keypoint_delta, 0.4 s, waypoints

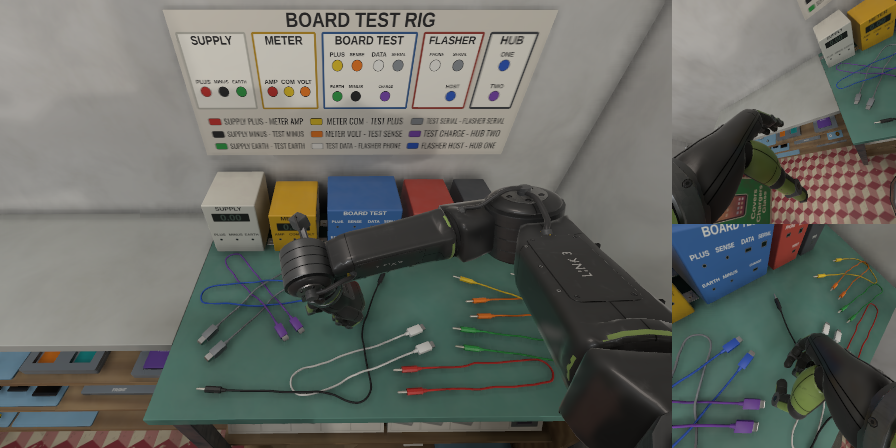R -17 535 338, -35 93 10, 90 30 32, 9, tips 17 30 106, 18 65 108, 7 43 75, -10 40 66, -22 39 60. L -409 328 105, 0 100 0, 32 0 -95, 96, tips 15 12 123, 21 -106 124, 4 -106 125, -13 -107 122, -28 -104 102. Base. Head -19 42. Camera 587, 0 67 74, 100 0 0

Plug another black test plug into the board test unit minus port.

R535497516544504563558497543t500500500i500500500m500500500r500500500l500500500 L500501500500499500500499500 B500500500
